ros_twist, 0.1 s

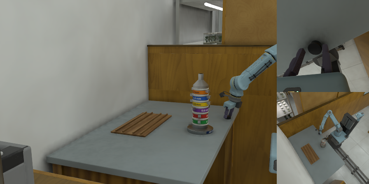R 408 -249 22, 24 -9 -97, -35 -94 0, 46. Base. Camera 182 1540 505, 40 -90 -19, -91 -40 -2

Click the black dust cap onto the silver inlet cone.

twist: {linear: {x: 0.001, y: 0.001, z: -0.013}, angular: {x: 0.00, y: 0.00, z: 0.00}}
gripper: {position: 0.046}
cmd_vel: {linear: {x: 0.000, y: 0.000}, angular: {z: 0.00}}
